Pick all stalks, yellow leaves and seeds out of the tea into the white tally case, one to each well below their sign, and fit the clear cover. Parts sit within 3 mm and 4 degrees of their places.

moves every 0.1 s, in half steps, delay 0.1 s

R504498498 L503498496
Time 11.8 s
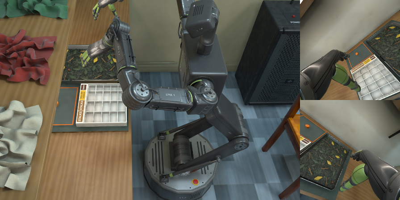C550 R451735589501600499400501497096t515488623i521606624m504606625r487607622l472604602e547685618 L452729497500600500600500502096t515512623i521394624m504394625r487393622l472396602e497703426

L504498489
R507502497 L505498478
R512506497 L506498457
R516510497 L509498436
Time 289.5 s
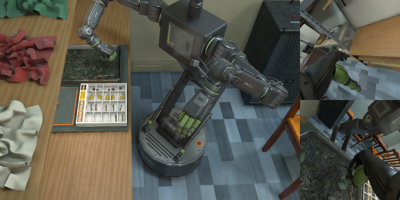C550 R454788559507599485599495516000t517537606i519553608m506544566r490541560l479540554e448716621 L544711406500600500573500569096t515512623i521394624m504394625r487393622l472396602e625704434

R492498455494440496500e463494413
R492498455493440495500e469492406
R489498454495440494500e474494404
R488498452496440495500
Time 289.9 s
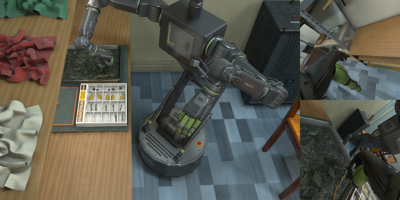C550 R453788548518597485581494558000t517537606i519553608m506544566r490541560l479540554e441714601 L544711406500600500573500569096t515512623i521394624m504394625r487393622l472396602e625705434

R487498451496440495500
R487500451497440493500
R487498451497438493500
R487498451497438495500
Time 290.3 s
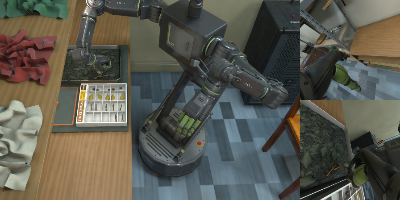C550 R450788537529596493546492588000t517537606i519553608m506544566r490541560l479540554e439715581 L544711406500600500573500569096t515512623i521394624m504394625r487393622l472396602e625704434

R487498449499440494500e511498411
R486498447501440493500e518488403
R486498447501438493500e523486409
R486498447501440493500e527492416
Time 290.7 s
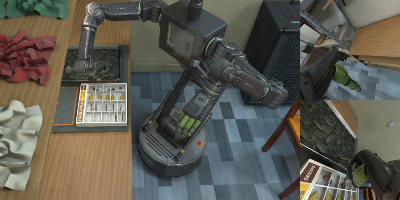C550 R447788526534594508501491600000t517537606i519553608m506544566r490541560l479540554e443714561 L544711405500600500573500569096t515512623i521394624m504394625r487393622l472396602e625704434

R486498447503440492500e529502422
R487498444504438494500
R489498443504440494500
R489498443505440496500
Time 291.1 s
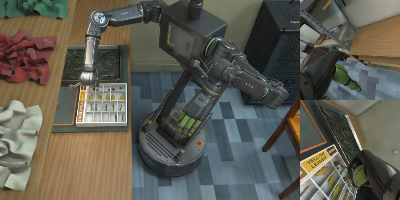C550 R444788514532591525456490589000t517537606i519553608m506544566r490541560l479540554e450714545 L544711405500600500573500569096t515512623i521394624m504394625r487393622l472396602e625704434

R487498444506440495500
R489500443507438497500
R490500443507438497500
R491498444507440497500
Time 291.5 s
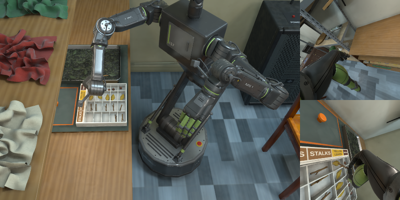C550 R441788502520588542421489560000t517537606i519553608m506544566r490541560l479540554e458714534 L545711405500600500573500569096t515512623i521394624m504394625r487393622l472396602e625704434

R490498443506438499500
R490500443506440499500
R493502448506446499500
R493506457507452501500
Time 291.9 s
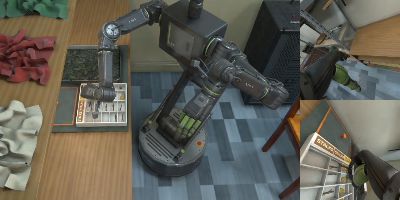C550 R438789489500585552402488518000t517537606i519553608m506544566r490541560l479540554e464714528 L545711405500600500573500569096t515512623i521394624m504394625r487393622l472396602e625704434

R494508469504464500500e508508494
R498506481503476501500e503514496
R499504494
hold
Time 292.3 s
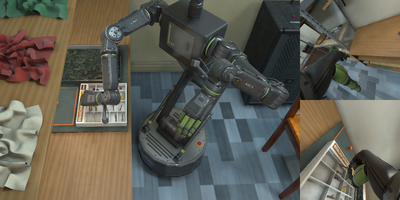C550 R437790482486583553401488494000t517537606i519553608m506544566r490541560l479540554e465716526 L544711405500600500573500569096t515512623i521394624m504394625r487393622l472396602e625704434

R502498504497500499500
hold
hold
R499498503
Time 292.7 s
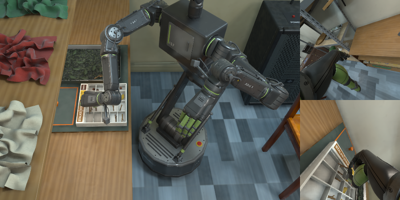C550 R437790482487584553401488494000t517537606i519553608m506544566r490541560l479540554e465715527 L545711405500600500573500569096t515512623i521394624m504394625r487393622l472396602e625704434

hold
R501498493
R503498474e518528482 Le500500500
R504506463e530548475
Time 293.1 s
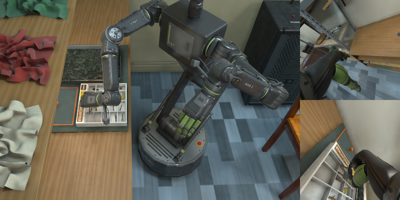C550 R437790479487584553401488494000t517537606i519553608m506544566r490541560l479540554e466718525 L544711406500600500573500569096t515512623i521394624m504394625r487393622l472396602e625704434

R503522459e544560468
R502532468e543566475
R500534487e530554488
R501528502e515536495
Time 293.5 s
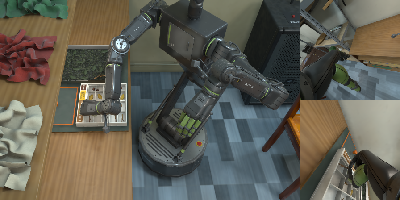C550 R438797472487584553401488494000t517537606i519553608m506544566r490541560l479540554e474730520 L545711405500600500573500569096t515512623i521394624m504394625r487393622l472396602e625704434

R500510504
R500502504
Ri501496498l500501499
hold
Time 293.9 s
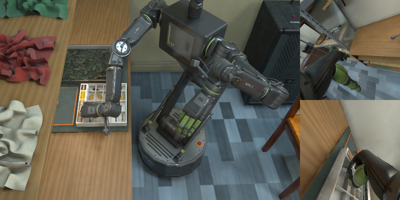C550 R438799472487584553401488494000t517537606i519553608m506544566r490541560l479540554e474732521 L544711406500600500573500569096t515512623i521394624m504394625r487393622l472396602e625704434

hold
hold
R499496507
hold
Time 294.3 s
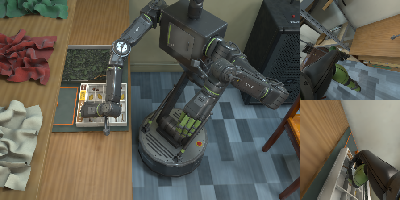C550 R438799472487584553401488494000t517537606i519552608m506544566r490541559l479541553e474731521 L545711405500600500573500569096t515512623i521394624m504394625r487393622l472396602e625704434

hold
R502498504
hold
Rt500502499i500498498
Rt500501500i500499500
Rt500499500i500501500
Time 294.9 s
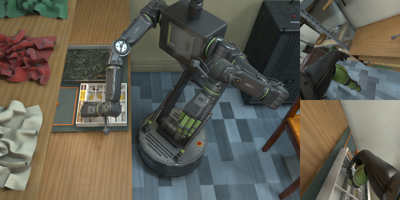C550 R437799473487584553401488494000t517536606i519552607m506544566r490541559l479541553e474731521 L545711405500600500573500569096t515512623i521394624m504394625r487393622l472396602e625704434

Rt500497500i500504501
Rt500494500i500506500
Rt500496500i499509500m500500504r500500502l500500502
Rm500500506l500500503
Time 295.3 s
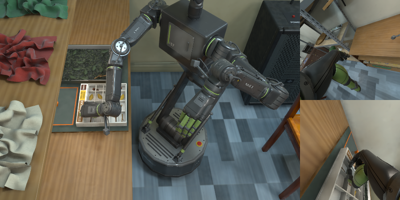C550 R437799473487584553401488494003t517532606i519557608m506544566r490541559l479541554e474731521 L545711405500600500573500569096t515512623i521394624m504394625r487393622l472396602e625704434

Ri499504500m500500506l500498505
Rr500500502l501498503
Rt501500500m500500502l501499503
Rr500500502
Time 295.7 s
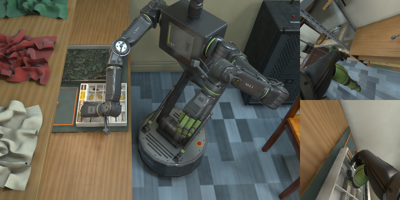C550 R437799473487584553401488494006t517532606i518562608m506543573r490541562l479539559e474731521 L545711405500600500573500569096t515512623i521394624m504394625r487393622l472396602e625704434

R502494504r500500502l500500501
R502490504
R500484504r500500502e496502502
R499482507r500499501e492500506
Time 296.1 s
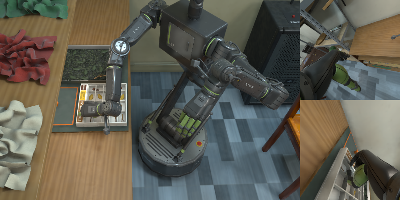C550 R438797473487584553401488494006t518532606i518562608m506543574r490541565l479539559e473731522 L545711405500600500573500569096t515512623i521394624m504394625r487393622l472396602e625704434

R501484520496502500500r500499501e475488517
R500488538493508499500e459482531
R499490567486514498500e434476556
R500492593480518496500e416476584
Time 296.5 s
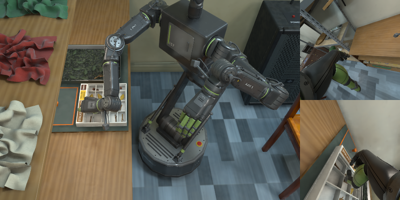C550 R438795480490587548401488500006t518532606i518562608m506543574r490540566l479539559e463727530 L545711405500600500573500569096t515512623i521394624m504394625r487393622l472396602e625704434

R501490613476522496500e416468602
R504496629472526498500e425456611
R505496635471528499500e436448612
R506498637471528499500e449462622 Le500500500
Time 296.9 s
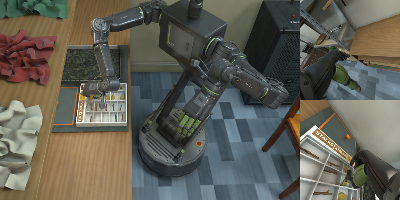C550 R438794509498596528403492522006t518532606i518562608m506543574r490540566l479539559e446718554 L544711406500600500573500569096t515512623i521394624m504394625r487393622l472396602e626704434

R506500634471528500500
R506500633472528502500
R505502622475526503500
R506508610478524504500
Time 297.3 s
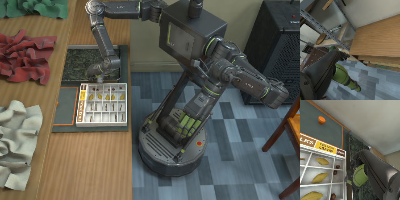C550 R439794532500600509409496540006t518532606i518562608m506543574r490540566l479539559e439716583 L545711406500600500573500569096t515512623i521394624m504394625r487393622l472396602e626704434

R506510582484516503500
R503510554490510503500
R501506526496506502500
hold
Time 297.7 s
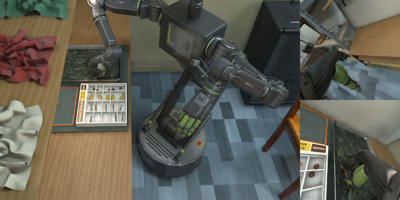C550 R440796545498600501413498549006t518532606i518562608m506543574r490540566l479539559e440718597 L544711406500600500573500569096t515512623i521394624m504394625r487393622l472396602e625704434

hold
hold
R496508491500498500500
R490520483500496500500
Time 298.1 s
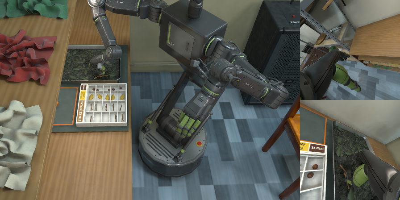C550 R440797544498600501413498549006t518532606i518562608m506543574r490540566l479539559e440718596 L544711406500600500573500569096t515512623i521394624m504394625r487393622l472396602e625704434

R488526479500494500500
R491524480500494500500
R494512487
hold
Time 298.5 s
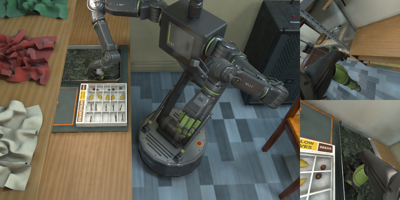C550 R437802540498600501411498546006t518532606i518562608m506543574r490540566l479539559e440720592 L544711405500600500573500569096t515512623i521394624m504394625r487393622l472396602e625704434

hold
hold
Rt500505500i500495500
R501498502
Ri501495500
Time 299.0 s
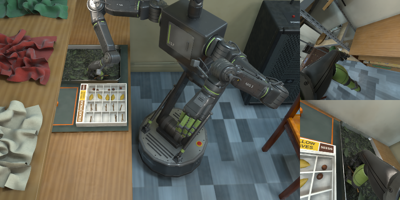C550 R437802540498600501411498545001t518535606i518559608m506543574r490540566l479539559e440720592 L544711406500600500573500569096t515512623i521394624m504394625r487393622l472396602e626704434

Ri501495500
Ri501495500
Rt500501500i500495500
Rt500498499i500499499
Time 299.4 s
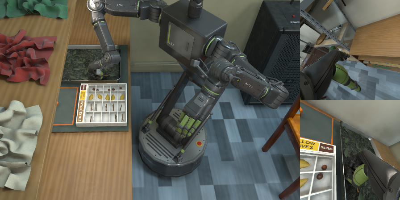C550 R437801540498600501411498546000t518536606i519553608m506543574r490540566l479539559e440720592 L544711406500600500573500569096t515512623i521394624m504394625r487393622l472396602e626704434

Rt500501498i500499498m500500498r500500498l500500498
Rm500500497r500500497
Rt500503499i500498499m500500497l501500497
Rt500502500m500500497r500500497
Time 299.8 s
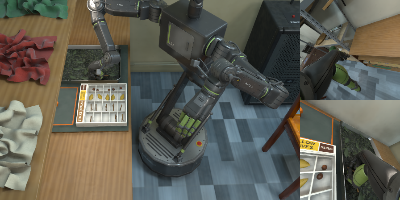C550 R437802540498600501411498546000t518537605i519553607m507544571r490540563l479539557e440720592 L544711406500600500573500569096t515512623i521394624m504394625r487393622l472396602e626704434

Rm500500497r500500497l501501498
R501496502m500500497l500501498
R501480502m500500497r499501498
R502460499i500497499l500501498
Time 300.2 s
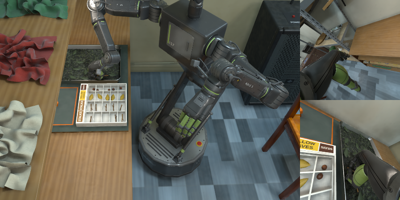C550 R437799539498600501411498546000t518537606i519553607m507544567r490541560l479540555e440719593 L544711406500600500573500569096t515512623i521394624m504394625r487393622l472396602e626704434

R506452488496496502500t500502499
R513456472493492503500t500503499r500501499
R522472445487486504500
R531490421480480505500e497496448
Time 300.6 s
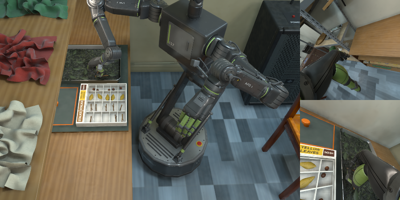C550 R440791532496600495408498540000t517537606i519553607m507544566r490542559l479541553e440716590 L544711406500600500573500569096t515512623i521394624m504394625r487393622l472396602e626704434

R538500402474474506500
R541500392472472507500
R543500391471472505500
R543498391468470502500
